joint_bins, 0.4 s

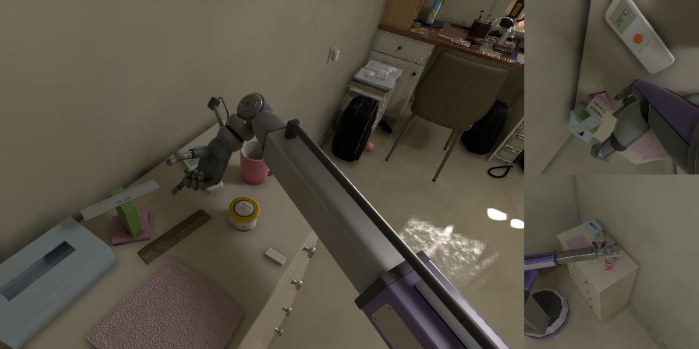R joints 73 95 298 53 -98 82, 472 -670 108, 88 48 -1, 5 -11 -99, 59, tips 15 -5 122, 16 100 120, 6 37 88, -8 32 78, -19 33 71. Torso joints 607. Camera 426 -178 602, -21 -68 -70, -97 21 9

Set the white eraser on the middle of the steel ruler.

133 134 95 117 133 79 118 128 134 128 128 121 129 128 128 128 128 128 128 128 128 128 128
